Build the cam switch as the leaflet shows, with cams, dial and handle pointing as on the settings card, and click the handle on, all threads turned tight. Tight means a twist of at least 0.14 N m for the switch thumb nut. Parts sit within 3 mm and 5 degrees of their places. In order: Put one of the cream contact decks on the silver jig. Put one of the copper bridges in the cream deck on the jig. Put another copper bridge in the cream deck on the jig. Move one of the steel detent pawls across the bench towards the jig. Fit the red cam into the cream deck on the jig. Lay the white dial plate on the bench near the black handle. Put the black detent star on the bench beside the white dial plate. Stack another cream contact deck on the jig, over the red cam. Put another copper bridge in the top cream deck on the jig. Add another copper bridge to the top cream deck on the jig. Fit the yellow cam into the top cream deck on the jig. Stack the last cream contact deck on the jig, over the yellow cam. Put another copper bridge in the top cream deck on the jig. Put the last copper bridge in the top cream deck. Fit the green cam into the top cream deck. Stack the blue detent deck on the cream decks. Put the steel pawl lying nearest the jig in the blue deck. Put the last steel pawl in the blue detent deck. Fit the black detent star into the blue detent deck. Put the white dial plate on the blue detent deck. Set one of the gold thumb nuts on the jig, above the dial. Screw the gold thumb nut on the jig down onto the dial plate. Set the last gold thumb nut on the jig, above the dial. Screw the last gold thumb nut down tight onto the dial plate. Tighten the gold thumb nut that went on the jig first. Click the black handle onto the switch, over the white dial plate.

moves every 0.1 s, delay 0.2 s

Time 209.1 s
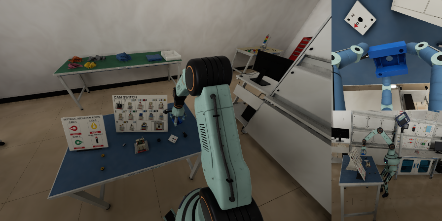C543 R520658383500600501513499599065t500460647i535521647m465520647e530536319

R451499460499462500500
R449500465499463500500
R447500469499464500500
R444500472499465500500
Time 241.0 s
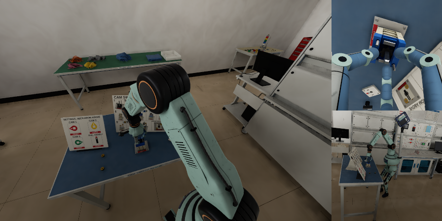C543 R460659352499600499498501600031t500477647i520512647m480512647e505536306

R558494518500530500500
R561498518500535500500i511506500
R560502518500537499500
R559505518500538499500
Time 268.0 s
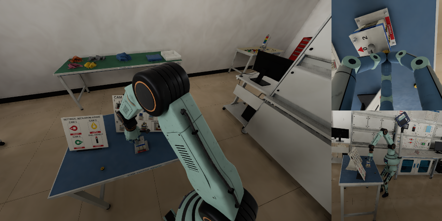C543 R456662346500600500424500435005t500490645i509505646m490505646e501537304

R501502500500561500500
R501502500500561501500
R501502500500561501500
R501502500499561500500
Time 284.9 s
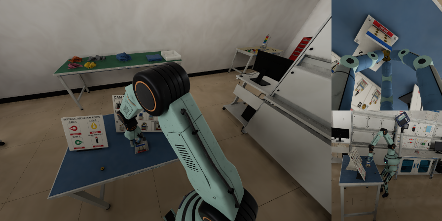C543 R456662346500600500419500441013t500485647i513507647m487507646e501537304

R500500500500441499500
R500500500500442500500t500499500i501501500m499501500
R500501500500440500500
R500503500500444500500t500506500i495498500m504498500
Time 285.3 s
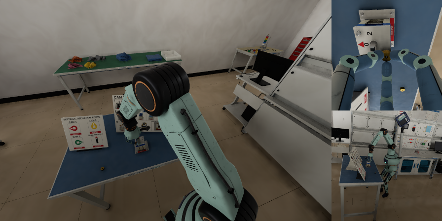C543 R456662345500600500506500400014t500485647i513507647m487507647e501537304

R500502500500466500500t500506500i496498500
R500501500t500501500i495497500
R500501499500498500500t500503498i497498498m502499498
Rt500506496i494495496m506496496
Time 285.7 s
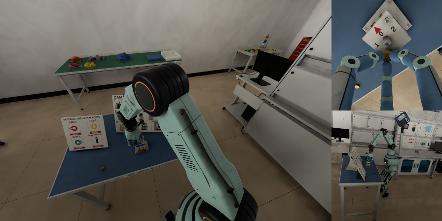C543 R456662346500600500556500417010t500487648i511507647m489507647e501537304

R500502500t500508496i493496495m507496495
R500502500500501500500i493496496
Rt500505498i493496496m507497497
hold
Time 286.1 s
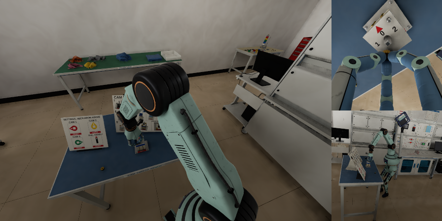C543 R456662346500600500557500418005t500491645i509505646m491505645e501537304

hold
R500502500500525500500
R500502500500550500500
R500502500500559500500
R500502500500560500500
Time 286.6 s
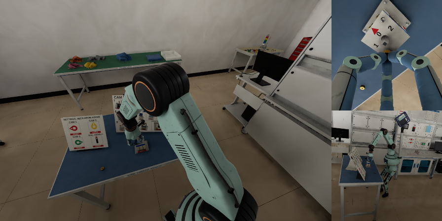C543 R456662346500600501514501401005t500491645i510505646m491506646e501537304

R501502500499561500500
R501502500499560501500
R501502500500561500500
R501502500500561500500
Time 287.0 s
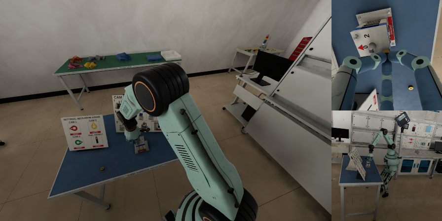C543 R456662346500600500440500420005t500491645i510505646m491506646e501537304

R500502500500561500500
R500502499499560500500
R501502499499561501500
R501502499500560501500
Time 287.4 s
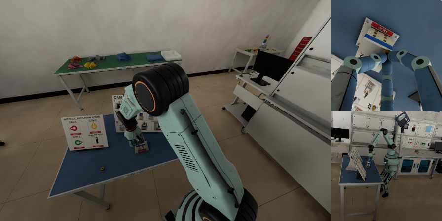C543 R456662346500600500400500508005t500491645i510505646m491506646e501537304

R500502499500560500500
R500502499499561500500
R500502500499560500500
R500502500500561500500
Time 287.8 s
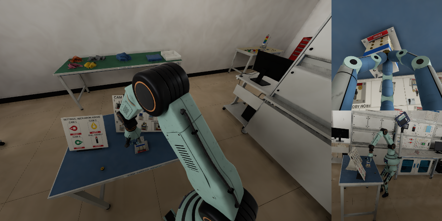C543 R456662346500600500443500582005t500491645i511504646m492507646e501537304

R500502499500561501500
R500502499500561501500
R500502499500560500500
R500502499500561500500
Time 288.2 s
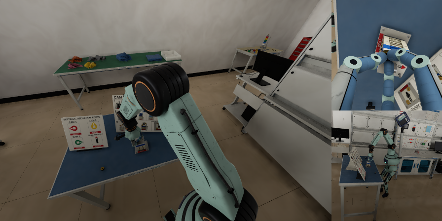C543 R456662346500600501529499596006t500491645i511502646m494510646e501537304

R500502500499561501500
R501502500499560501500
R501502499500560500500
R500502499500561500500
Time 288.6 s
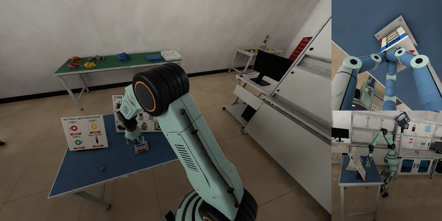C543 R456662346500600500588500548006t500491645i511502645m496513645e501537304

R500502499500561500500
R500501499499557500500m500490498
R500500498499536500500t500502499i495501498m497491499
R500498498t500495501i501505500m492495501
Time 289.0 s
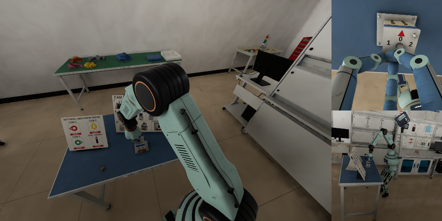C543 R456662346500600500591500458005t500492645i511500645m500513644e501537304

R499493498t500489502i507508502m485499503
R499489499i508508502m486502503
R500492500500501500500t500492501i506506502m489502502
R501497500t500497500
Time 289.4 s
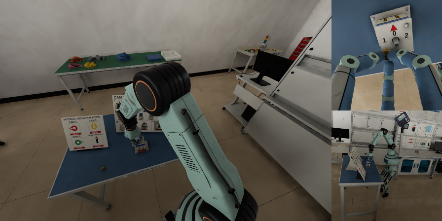C543 R456660346500600500588500453017t500483647i515506646m488510646e502536303

hold
Rm499500500
R499499499t500498500i502501500m498501500
R491493495500498500500
R481487489500494500500
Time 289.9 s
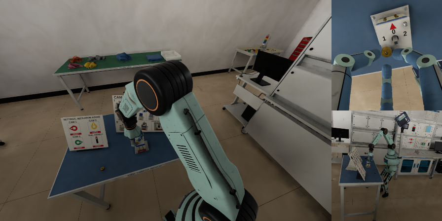C543 R456659345500600500588500453024t500480647i517510647m482510647e502535303

R467489480500488500500
R456495472500483500500
R450499469500480500500
R449501468500479500500
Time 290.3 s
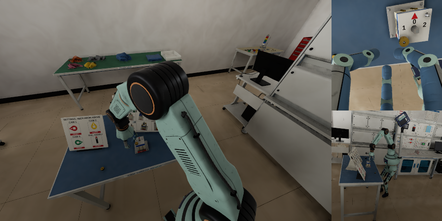C543 R440654336500600500596500472028t500478647i519511647m481511647e497536298

R449503468500478500500
R450508469500477500500
R453517471499477500500
R457527474499478501500
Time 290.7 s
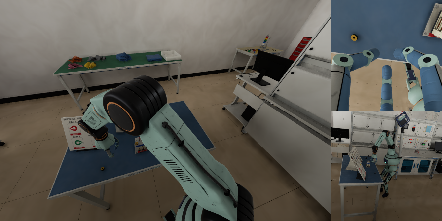C543 R418657322501600501600499506028t500478647i519511647m481511647e485543293

R467538480500481501500
R478545487500484501500
R489541494500489501500
R497530499500494501500
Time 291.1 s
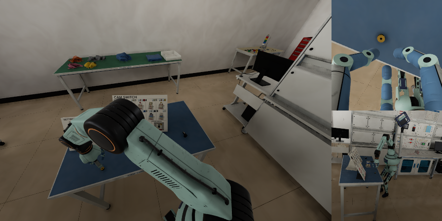C543 R406671315501600500595499530028t500478647i519511647m481511647e472558291

R500516500
hold
hold
hold
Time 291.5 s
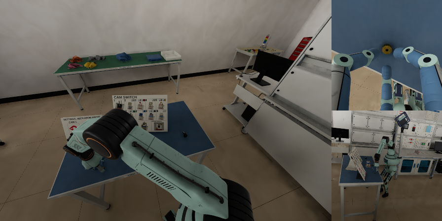C543 R405680314500600500593499536028t500478647i519511647m481511647e469563292

R499507502
R498513503
R499514502
R500512500
R500509500
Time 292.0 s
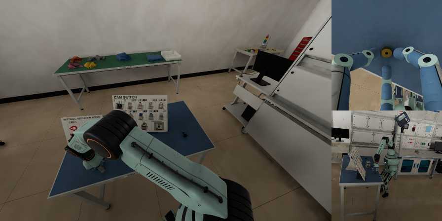C543 R404683315500600500594500535028t500478647i519511647m481511647e468566292

R500506500
hold
R500501500
Rt500505500i495497500m504497500
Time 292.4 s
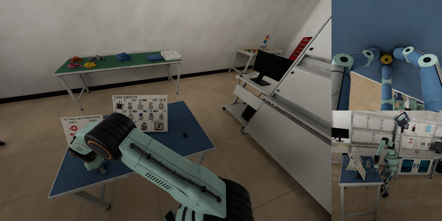C543 R404687315500600500594500535028t500478647i519511647m481511647e467568293

hold
Rt500505500i495497500m505497500
Rt500505500i495497500m505498500
Rt500505500i495497500m505498500
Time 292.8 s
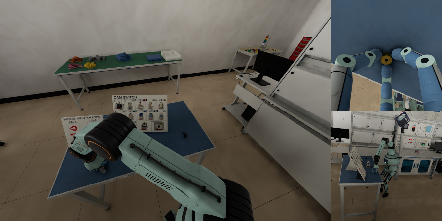C543 R404687315500600500594500535018t500483647i514508647m485508647e467568293

Rt500501500i495497500m501500500
Rt500503498i495498497m504497497
Rt500506496i491495494m509495495
Rt500508496
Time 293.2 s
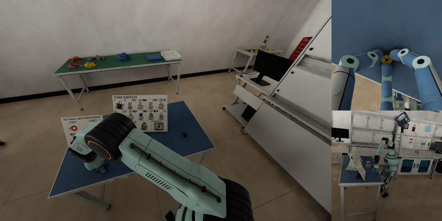C543 R404686315500600500594500535015t500484647i513507648m485508647e467568293

Rt500507497
hold
hold
R500485500500498500500i492497496m508495496
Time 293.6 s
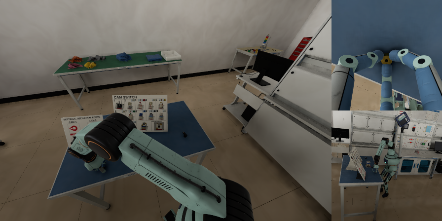C543 R404687315500600500594500535014t500485646i512506646m486508646e467568293

R502467501500494500500
R507452505500485500500
R514444511500476500500
R526447519500469500500
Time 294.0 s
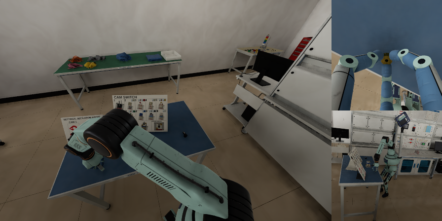C543 R406674316500600501589500546014t500485646i512507646m486508647e472559292

R536457526500465499500
R544470533500461499500
R549481537500459499500
R551490539500459499500
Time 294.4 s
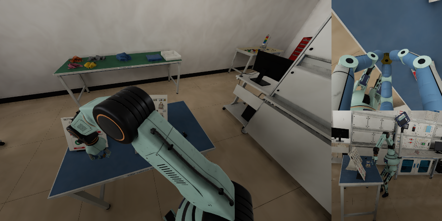C543 R420655327499600501554500584014t500485646i512507646m486508647e485543294

R553496540500459499500
R552499539500461499500
R552501539500462499500
R551505538500464499500
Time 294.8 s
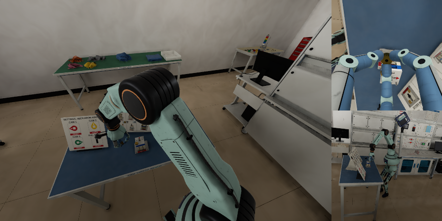C543 R446653346499600500489500599014t500485646i512507646m486508647e498537301

R546510535501470499500
R532517524501478499500
R515522512501487499500
R505516504500494499500
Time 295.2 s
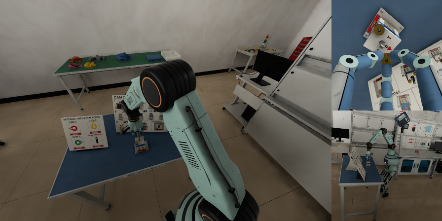C543 R462658358499600500451500587014t500485646i512507646m486508647e505537308

hold
hold
R500499500501500500500m509494495
hold
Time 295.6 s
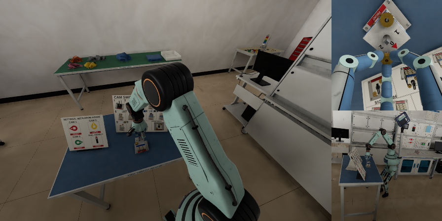C543 R463661359500600500449500586014t500485646i512507646m486508647e504539310

hold
hold
R499501499
hold
R499502499
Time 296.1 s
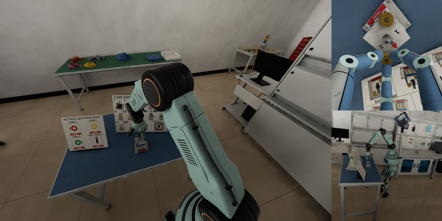C543 R463661359500600500449500586014t500485646i512507646m486508646e504539309

R499503500
R500503500
R500503500
R500503500
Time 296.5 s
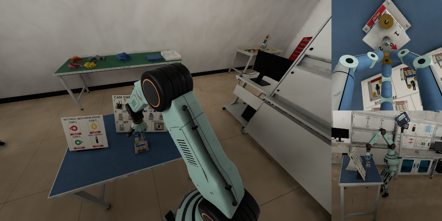C543 R463662358500600500448500586014t500485646i512507646m486508646e504539310

R500503500
R500502500
R500502500
hold
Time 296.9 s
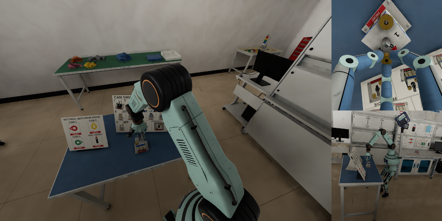C543 R463663358500600500449500586014t500485646i512507646m486508646e504540310

hold
Rt500505498i494498498m507496497
Rt500502499i498499499m502499499
Rt500499500i501501500m499501500
Rt500497500i502501500m498501500
Ri502501500m498501500
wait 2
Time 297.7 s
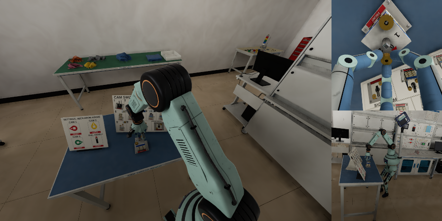C543 R463664358500600500449500586019t500483646i514508647m484509647e503540310

R501496501i502501500m501500500
R501492501500496500500t500504500i498499500m504498500
R501493501500476500500t500503499i496498498m505498498
R500497500500455500500t500503500i497499500m504498500
R500499500500446499500t500502499i496498498m504498498
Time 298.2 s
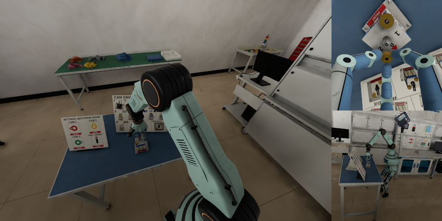C543 R463661359500600500442500582017t500484647i514508647m485508647e504539310

R500500500500444499500t500499501i501501501m499501501
R500500500500444500500t500503499i497498499m503498499
R500500500500443500500t500499501i502501501m499501501
R500500500500443500500t500503498i497498498m504498498
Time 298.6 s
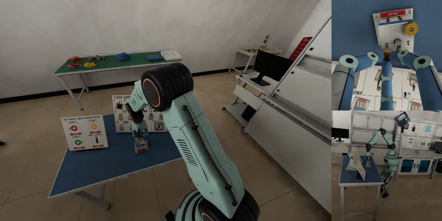C543 R463661359500600500400500505012t500486646i511507646m488507646e504539310

R500501500500443500500t500499501i502501501m499501501
R500501500500443499500
R500500500501444499500
R500500500501444500500
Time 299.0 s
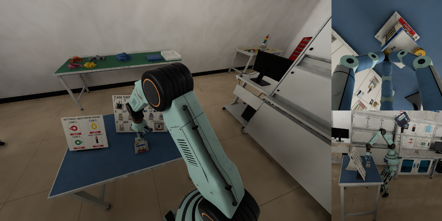C543 R463661359500600500431500427011t500486646i511507646m489507646e504539310

R500500500500443500500t500498500i502501500m498501500
R500501500500443500500
R500503500500448500500t500506500i496498500m504497500
R500502500500467500500t500506500i496498500m504497500
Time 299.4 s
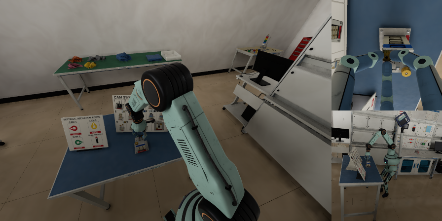C543 R463661359500600500499500400014t500485647i513508646m488508647e504539310

R500501500500489500500t500501500i499499500m502499500
Rt500503497i497497497m504498497
Rt500505496i494495496m507496495
R500501500
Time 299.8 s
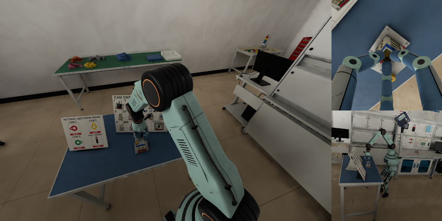C543 R463662359500600500538500408012t500486648i512508647m488507647e504539310

Rm506497497
Rt500504498
Rt500503499i495497497m506497497
R500502500500504500500
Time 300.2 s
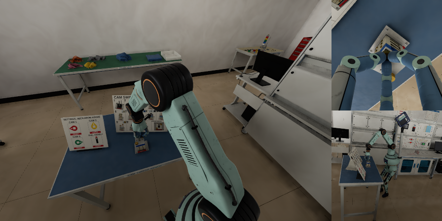C543 R463662359500600500538500407005t500491644i510505645m490505645e504539310

R500502500500525500500
R500502500500547500500
R500502500500556500500
R500502500500559500500
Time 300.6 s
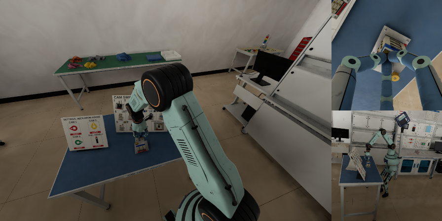C543 R463662359500600500493500400005t500491645i510505645m491505645e504539310

R500502500499560500500
R500502500499560500500
R500502500500560500500
R500502500500559500500
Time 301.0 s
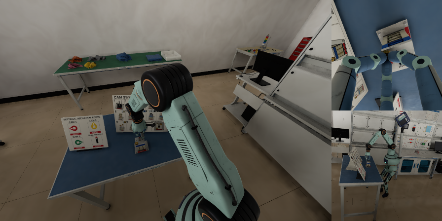C543 R463662359500600500419500442005t500491645i510505645m491506645e504539310

R500502500500560501500
R500502500500560501500
R500502500499559500500
R500502500499560500500
